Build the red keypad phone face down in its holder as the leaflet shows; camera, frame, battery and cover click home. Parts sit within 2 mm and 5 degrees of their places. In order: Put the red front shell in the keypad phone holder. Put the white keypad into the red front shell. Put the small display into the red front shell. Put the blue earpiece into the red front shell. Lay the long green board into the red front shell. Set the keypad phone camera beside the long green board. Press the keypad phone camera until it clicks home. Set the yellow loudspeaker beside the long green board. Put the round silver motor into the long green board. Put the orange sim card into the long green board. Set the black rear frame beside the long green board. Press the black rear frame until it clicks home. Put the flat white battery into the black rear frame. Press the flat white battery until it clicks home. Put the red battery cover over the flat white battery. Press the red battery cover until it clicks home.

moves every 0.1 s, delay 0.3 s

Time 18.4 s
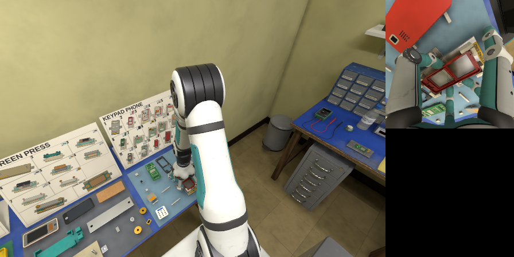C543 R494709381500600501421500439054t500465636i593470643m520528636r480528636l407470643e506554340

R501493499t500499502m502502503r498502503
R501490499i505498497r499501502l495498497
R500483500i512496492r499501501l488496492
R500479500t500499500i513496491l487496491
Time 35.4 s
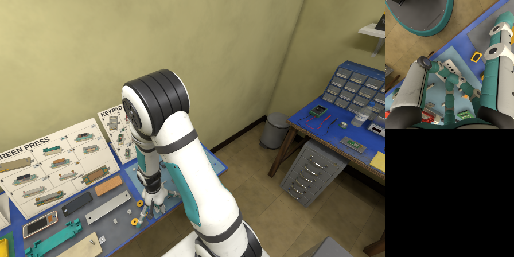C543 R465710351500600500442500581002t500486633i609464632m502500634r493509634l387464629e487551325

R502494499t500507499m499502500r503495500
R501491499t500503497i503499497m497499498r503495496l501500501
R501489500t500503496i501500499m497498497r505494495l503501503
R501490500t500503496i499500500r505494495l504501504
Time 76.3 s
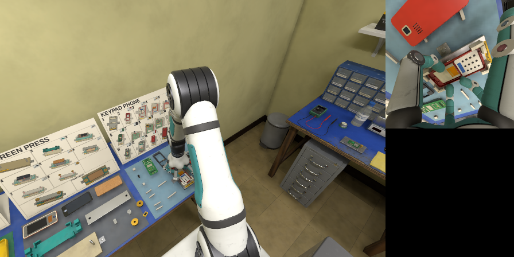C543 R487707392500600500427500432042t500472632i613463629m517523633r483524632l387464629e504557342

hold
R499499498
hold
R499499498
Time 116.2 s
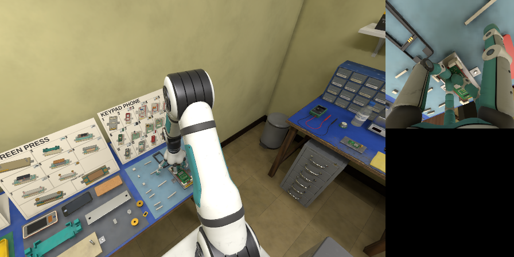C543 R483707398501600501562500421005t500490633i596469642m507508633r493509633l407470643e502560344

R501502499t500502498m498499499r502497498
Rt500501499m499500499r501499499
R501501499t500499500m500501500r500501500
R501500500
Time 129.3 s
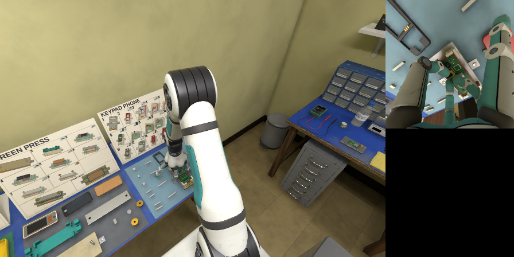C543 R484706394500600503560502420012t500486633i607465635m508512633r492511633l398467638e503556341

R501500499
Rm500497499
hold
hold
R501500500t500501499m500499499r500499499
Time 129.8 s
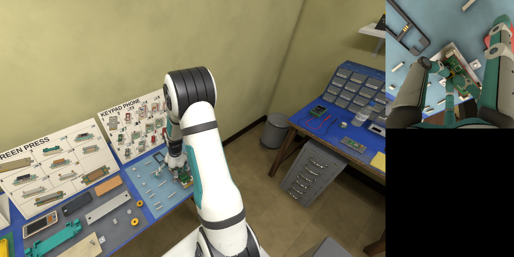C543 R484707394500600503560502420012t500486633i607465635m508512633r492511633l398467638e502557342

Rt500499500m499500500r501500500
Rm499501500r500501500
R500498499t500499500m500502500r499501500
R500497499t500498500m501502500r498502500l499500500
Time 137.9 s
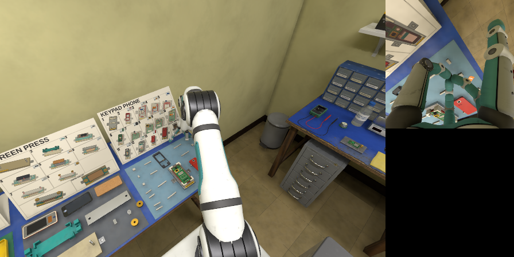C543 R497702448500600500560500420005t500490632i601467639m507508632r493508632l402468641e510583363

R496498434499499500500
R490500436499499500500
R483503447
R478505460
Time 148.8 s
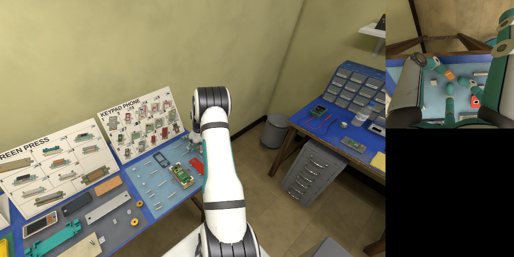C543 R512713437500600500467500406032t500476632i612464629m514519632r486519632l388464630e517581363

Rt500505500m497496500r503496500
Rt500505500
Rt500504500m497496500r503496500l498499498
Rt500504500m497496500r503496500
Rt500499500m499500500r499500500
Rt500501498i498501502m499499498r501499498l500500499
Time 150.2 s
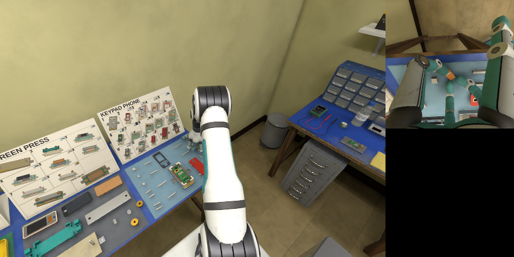C543 R511711437500600500467500406022t500481633i606466635m512515633r489515633l392465634e517580362

R500485499
R500491499
R500495499i498500501
hold
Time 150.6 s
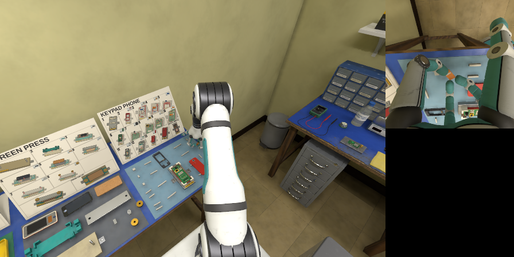C543 R512704437500600500467500406021t500481633i603467637m511515633r489515633l393465634e517576360

hold
hold
R497498490500503500500
R493496479500507500500
R487494464500511500500
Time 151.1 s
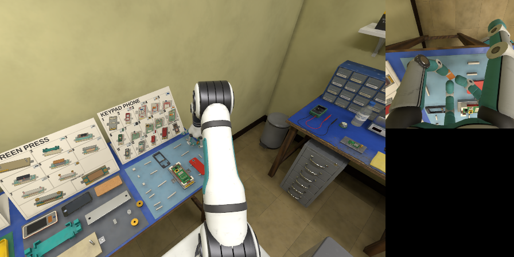C543 R512703437500600500467500406021t500481633i601467638m511515633r489515633l393465634e517574359

R482494451499515501500
R480496444499517501500
R480497442500517501500
R479499442500517500500
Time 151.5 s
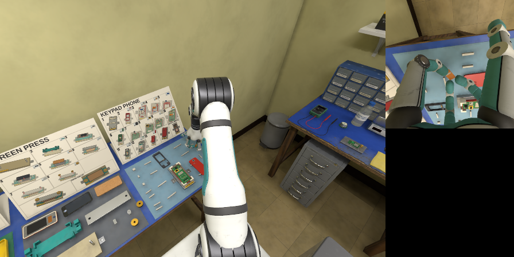C543 R508702429500600500458500409021t500481633i601467638m511515633r489515633l393465634e516569355

R480501444499517500500
R483503451499515501500
R486505460499513501500
R491506473499509501500
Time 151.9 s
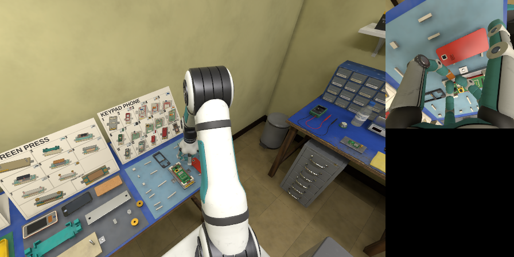C543 R499701405499600501436500423021t500481633i601467638m511515633r489515633l393465634e511557344

R495506485499505501500
R499506493
R500506498
R501505499
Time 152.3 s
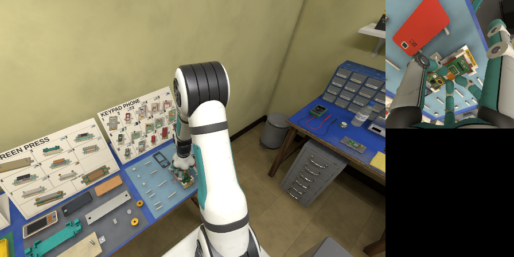C543 R493703388499600500422499437021t500481633i601467638m511515633r489515633l393465634e508552338

R501504499
hold
hold
hold
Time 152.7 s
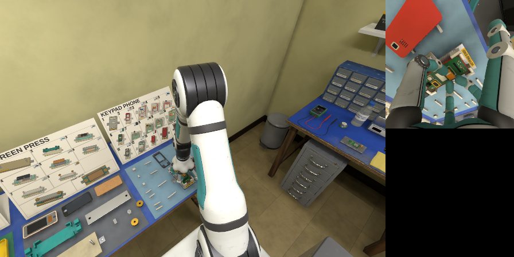C543 R492706386498600499421498438021t500481633i601467638m511515633r489515633l393465634e507554339

hold
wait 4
R500500500499500498500
R499501500498500497500
R499502500
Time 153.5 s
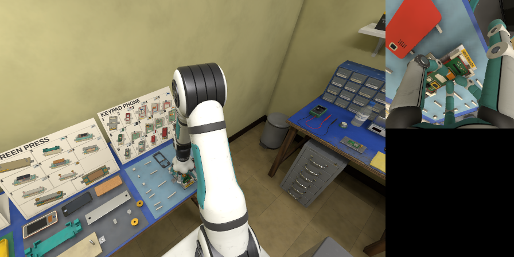C543 R492706386498600499421498438021t500481633i601467638m511515633r489515633l393465634e507554340

R501503500
R501502499
R501501499
hold
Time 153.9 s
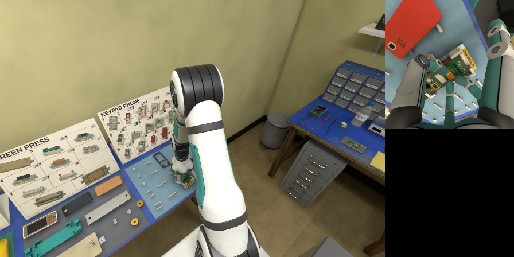C543 R492707386501600497421499438021t500481633i601467638m511515633r489515633l393465634e506555340

R501500500
hold
hold
hold
hold
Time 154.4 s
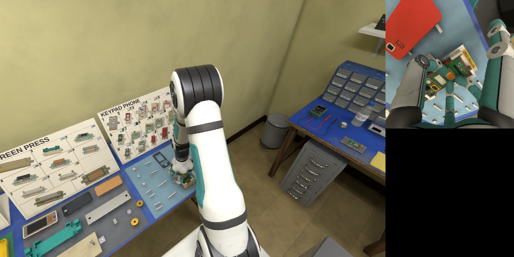C543 R492708386501600497421499438021t500482633i601467638m511515633r489515633l393465634e506555341

hold
R501500500
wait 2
R501501499t500502499m499498498r501498499
Rt500501500m500499500r500499500
Rt500499500m500501500r500501500
R501500499m501501500
R501498499t500498500r499501500
R501495499m501502500r499502500
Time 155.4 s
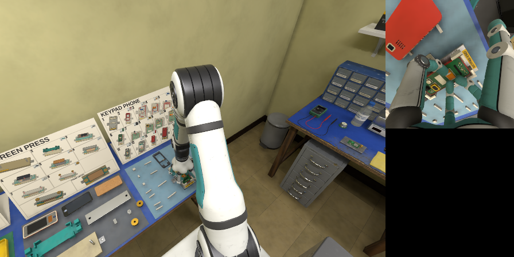C543 R492708386501600498421499438022t500482633i601467638m511515633r489515633l393465634e506556341

R501491500t500497500i503499498m502502500r498502500l498500499
R500487499i507498495m501502500l497499497
R500484499i509497494l496499496
R501483499i508498494
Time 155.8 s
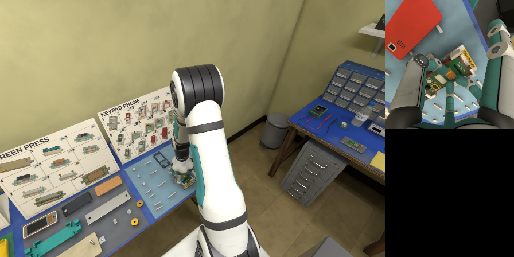C543 R492707386501600497421499438025t500480633i601467638m512517633r488517633l393465634e506555341

R501487500i505499496l494498494
R501492500i503499497l495498495
hold
Ri502499498
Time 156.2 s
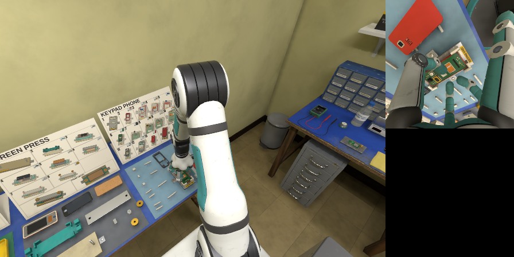C543 R492700386501600498421499438028t500478633i611464631m513518633r487518633l393465634e507551336

Ri504499497l498499498
Ri503499497
R500499499500501500500t500499500i501500499m501501500r499501500
R498499501500507500500t500495500m503504500r497504500
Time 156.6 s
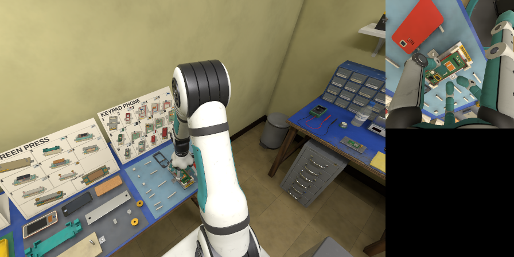C543 R492699386501600498421499438028t500478633i611464631m513518633r487518633l392465633e508550335

R496499504500515500500t500492500m505507500r495507500
R492500508500527499500t500490502m506508502r494509502
R488500511500537499500t500491504m506508505r494508505
R487500512501542499500t500494504l496499496
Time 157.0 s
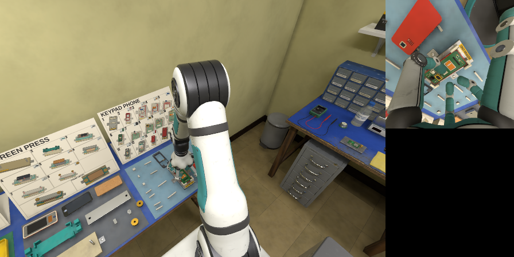C543 R491699387501600497417499444034t500475633i613463629m515520633r485520633l392465634e508551335

R487500512501544499500
R486500513501545500500l497499498
R486500513501545500500
R486500513501544500500l496499496
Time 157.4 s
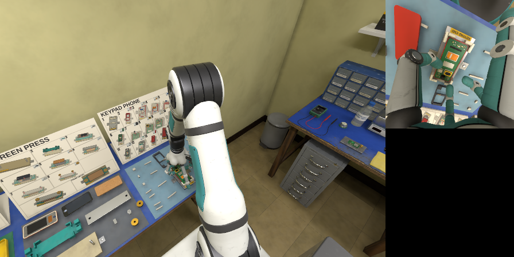C543 R486699391501600498400501497055t500465637i613464629m521529637r479529637l392465634e505553337

R487500513501544499500l496499497
R487500512500545499500t500499501
R486500513501545500500
R486500513501545500500
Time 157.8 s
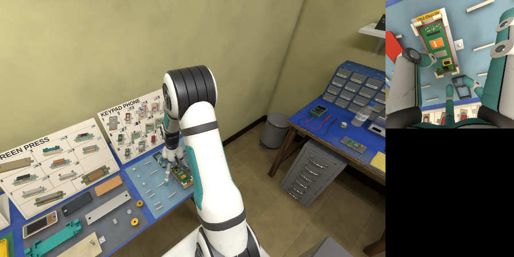C543 R480700397500600498420501560056t500464637i613464629m521529638r479529638l389464631e502556340

R487500513501544500500
R487500512501544500500
R487500512501545500500
R486500513501545500500
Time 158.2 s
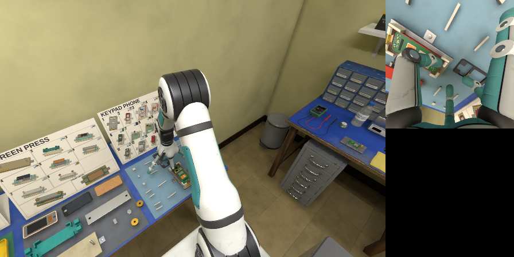C543 R474700403500600499475501597056t500463638i613464629m521529638r479529638l388464630e499559343

R487500512501543501500
R489499510500538501500
R491499509500531500500
R494499507501522500500
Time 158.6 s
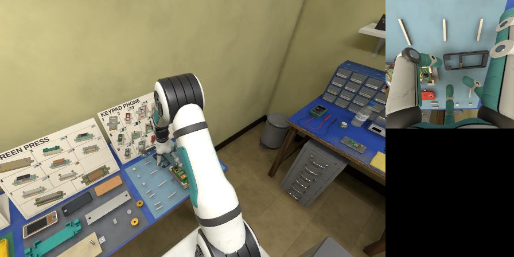C543 R468700409500600500541500591056t500463638i613464629m521529638r479529638l389464631e496563345

R497500503501513500500
R499502501500506501500
R500504500
R501503499500500500500
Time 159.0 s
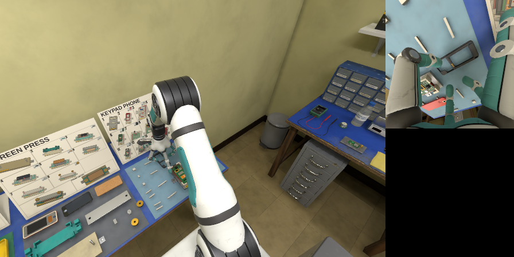C543 R464701413500600500574500567056t500463638i613464629m521529638r479529638l389464631e495566347

R501501499
hold
R501500499
hold
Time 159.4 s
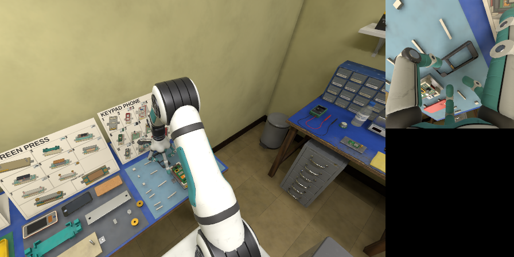C543 R464702413500600500576500565056t500463638i613464629m521529638r479529638l389464631e494567348

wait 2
R501508501
R501517502
R501519501
R500516500501499500500
R501512499
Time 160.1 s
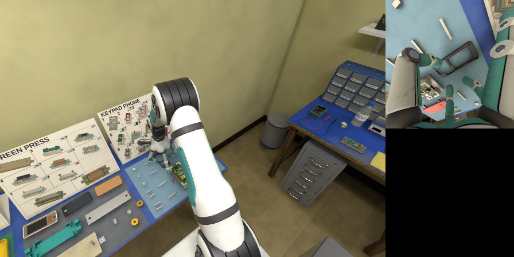C543 R464704413500600500576500565056t500463638i613464629m521529638r479529638l389464631e494568349

R501507499
R501503500
R501502500
hold
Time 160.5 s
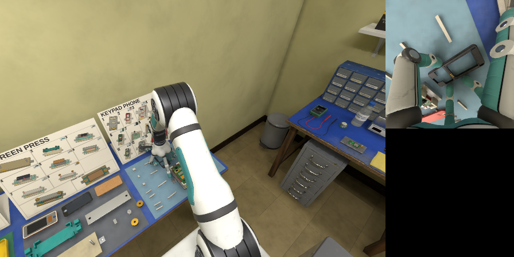C543 R464711413500600500576500565056t500463638i613464629m521529638r479529638l389464631e492572351

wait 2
Rt500503496m498498496r502498496
Rt500505495m497496495r503496495
R501501499
Rt500502500m501500500r500500499
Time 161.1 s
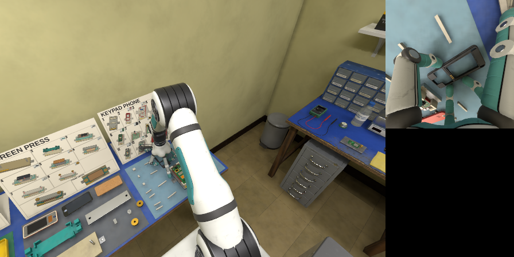C543 R464712414500600500576500565056t500464637i613464629m521529638r479529638l389464631e492573352

Rt500500503i499500501m500499500r500499500l499500499
Rt500502502i495501504m499497500r501497500l502501502
R501498500i494502505m498497499l504501504
R501497500i494502505r501497499l505501504
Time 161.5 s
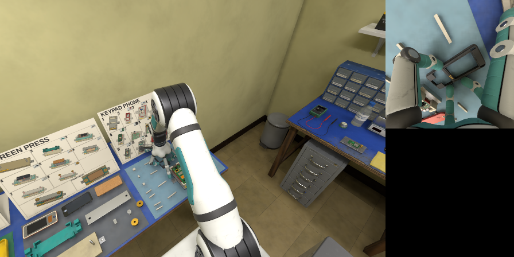C543 R464712413500600500576500565050t500467634i613463629m519527634r481527634l389464631e492573352

R501493499t500504497i494502505m498496497r502496497l505501504
R501489499i494502505l504501503
R501486499t500505496i494502504l505502504
R501484500i494502504l506502504
